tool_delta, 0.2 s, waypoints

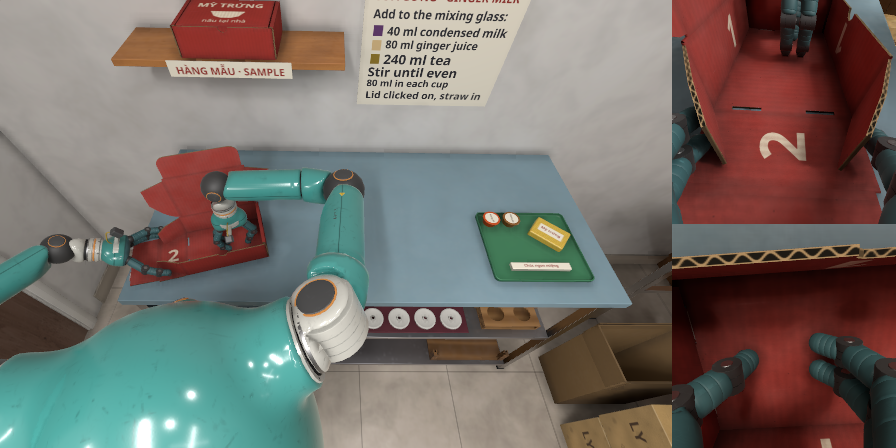R -268 813 535, -1 100 1, -96 0 -27, 38, tips 0 -28 146, 12 27 146, -12 27 147. L -459 803 492, 87 44 25, 28 -1 -96, 117, tips 0 69 146, 12 -66 146, -12 -65 146. Base. Camera 833, 2 80 60, 100 -2 0

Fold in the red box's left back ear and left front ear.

R500499512500501500501t500503500i500505501m500501500 L500499502500500500498t500498500i500502500m500501500 B500500500
